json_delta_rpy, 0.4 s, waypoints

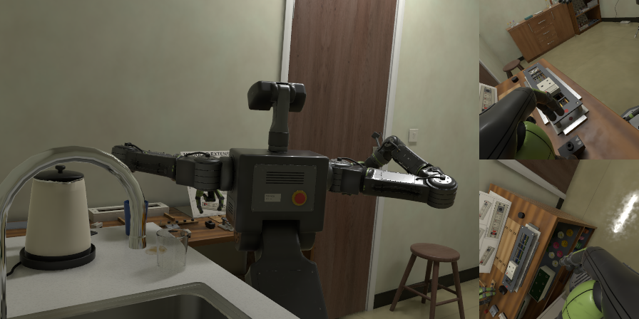R 237 -332 243, 14 95 -29, 50 -32 -80, 96, tips 15 -12 123, 21 106 124, 4 106 125, -13 107 122, -28 104 102. L 395 137 78, -27 -16 -95, -12 98 -13, 58, tips 15 -9 124, 24 -82 125, 6 -83 125, -10 -41 66, -21 -39 60. Base. Camera -1381 457 534, 96 -23 -14, -22 -97 6

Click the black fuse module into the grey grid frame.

{"right": {"position": {"x": 0.1, "y": 0.1, "z": 0.3}, "rotation": {"roll": 0.1, "pitch": -0.1, "yaw": 0.0}, "thumb": {"thumb_x": 0.0, "thumb_y": 0.1, "thumb_z": 0.0}, "index": {"index_x": 0.0, "index_y": -0.1, "index_z": 0.0}, "middle": {"middle_x": 0.0, "middle_y": -0.1, "middle_z": 0.0}, "ring": {"ring_x": 0.0, "ring_y": -0.1, "ring_z": 0.0}, "little": {"little_x": 0.0, "little_y": -0.1, "little_z": 0.0}}, "left": {"position": {"x": -0.4, "y": -1.9, "z": 4.0}, "rotation": {"roll": 4.3, "pitch": -6.7, "yaw": -33.6}, "grip": 0.59, "thumb": {"thumb_x": 0.1, "thumb_y": -0.7, "thumb_z": -0.1}, "index": {"index_x": 0.0, "index_y": -0.5, "index_z": 0.0}, "middle": {"middle_x": 0.0, "middle_y": -0.5, "middle_z": 0.0}, "ring": {"ring_x": 0.0, "ring_y": 0.0, "ring_z": 0.1}, "little": {"little_x": 0.3, "little_y": -0.1, "little_z": 0.0}}, "base": {"forward": 0.1, "left": 0.0, "turn_left": 0.0}}
